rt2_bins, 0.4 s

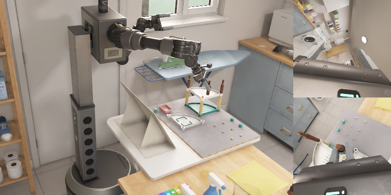R 526 -533 1126, 45 -43 -79, -69 -72 0, 19. L 522 -28 1398, 76 -62 20, -46 -29 84, 110. Base. Camera -622 -1909 2010, 41 77 -48, 89 -44 4

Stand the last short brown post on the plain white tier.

0 127 132 127 128 128 128 255 128 128 128 128 128 128 0 128 128 128
